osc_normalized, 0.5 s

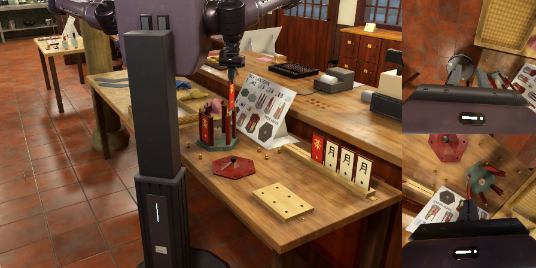R 440 -146 328, -1 1 -100, 17 99 0, 2. L 413 350 401, 0 -1 -100, 78 -62 0, 36. Base. Camera -1203 -502 826, 87 27 -41, 28 -96 -4

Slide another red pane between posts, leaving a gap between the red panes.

[-0.001, 0.000, -0.194, 0.000, 0.000, 0.000, 1.00, 0.001, -0.002, 0.000, 0.000, 0.000, 0.000, 0.35, 0.000, 0.000, 0.000]
